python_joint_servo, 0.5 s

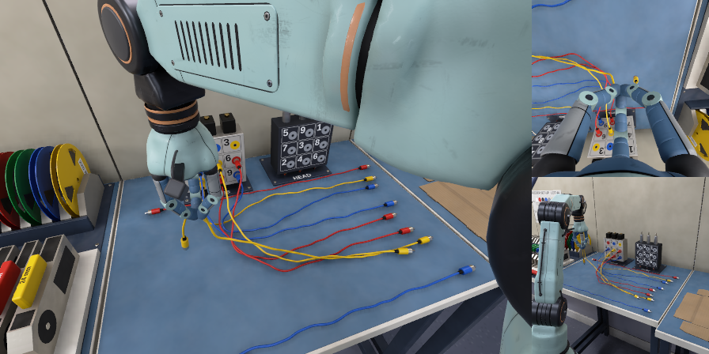R joints -31 2 81 -7 87 -23, 391 196 191, -1 -1 -100, 60 80 -1, 0, tips 0 -7 148, 5 3 147, -8 6 148. Torso joints 107. Base. Head -18 38. Camera 76 183 488, 75 -24 -62, -31 -95 0
arm.servo_j([-0.534, 0.037, 1.407, -0.115, 1.521, -0.393])
arm.gripper.move(0.000)
arm.move_thumb(0.000, -0.007, 0.148)
arm.move_index(0.005, 0.003, 0.147)
arm.move_middle(-0.008, 0.006, 0.148)
torso.move(0.107)
base.move(0.000, 0.000, 0.000)
head.move(-0.314, 0.664)

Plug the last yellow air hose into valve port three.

arm.servo_j([-0.617, 0.032, 1.535, -0.124, 1.404, -0.549])
arm.gripper.move(0.006)
arm.move_thumb(0.000, 0.009, 0.139)
arm.move_index(-0.011, -0.006, 0.136)
arm.move_middle(0.010, -0.006, 0.136)
